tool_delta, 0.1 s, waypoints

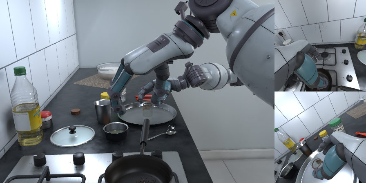R 47 391 1058, -55 46 -70, -79 -2 61, 65, tips 22 15 153, 34 100 155, 9 101 154. L -2 200 544, -17 94 28, 90 2 44, 70, tips 21 -13 153, 30 -102 154, 6 -104 155. Camera 1358, -1 31 95, 100 2 0

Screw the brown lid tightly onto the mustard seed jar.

R524510488503494495501t500500500i500501500m500501500 L521519520500507499502t500501500i500499500m500499500
